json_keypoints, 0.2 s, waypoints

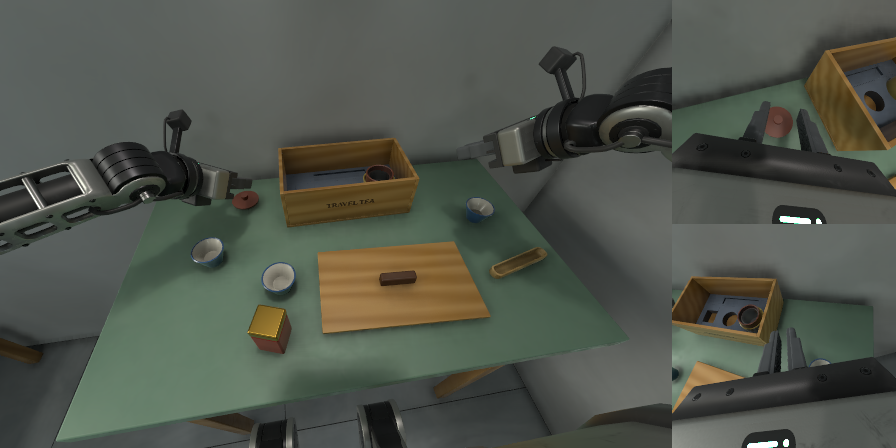R 473 -295 158, 71 29 -64, 37 -93 0, 10. L 564 126 71, 66 -38 -64, -50 -86 0, 39. Base. Head -9 49. Camera 117 -12 417, 65 -10 -75, -15 -99 0
{"right": {"points": [387.7, -329.3, 235.5, 467.3, -281.0, 158.2, 478.4, -308.7, 158.2]}, "left": {"points": [484.4, 172.1, 148.1, 549.2, 100.7, 70.9, 578.6, 151.3, 71.0]}, "base": [0.0, 0.0, 0.000], "head": [-0.149, 0.851]}

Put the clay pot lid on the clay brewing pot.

{"right": {"points": [387.6, -329.1, 235.8, 467.2, -280.8, 158.6, 478.4, -308.5, 158.6]}, "left": {"points": [488.8, 172.3, 142.5, 553.9, 101.0, 65.5, 583.3, 151.6, 65.6]}, "base": [-0.2, 0.0, 0.000]}
